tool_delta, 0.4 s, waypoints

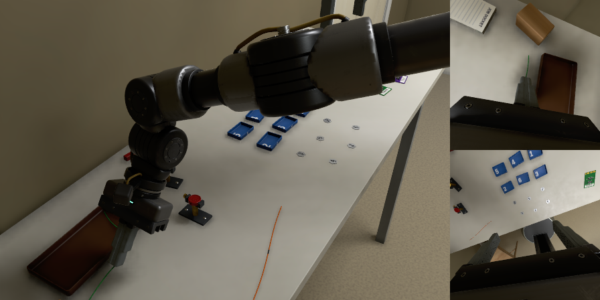R 229 345 914, 0 100 0, 67 0 74, 110. L -181 625 553, -35 83 -43, -85 -9 52, 0. Camera 661, 0 59 81, 100 0 0

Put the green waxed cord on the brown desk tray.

R500500500 L509514494488502516500
